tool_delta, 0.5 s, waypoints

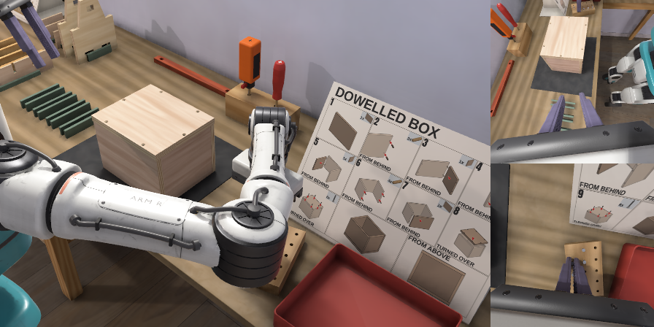R 47 773 703, 0 100 0, 78 0 -62, 7. L -441 581 1043, 40 90 -17, -41 1 -91, 37. Base. Camera 812, 1 65 76, 100 -1 0

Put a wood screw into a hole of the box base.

R501495459500500500494 B500500500
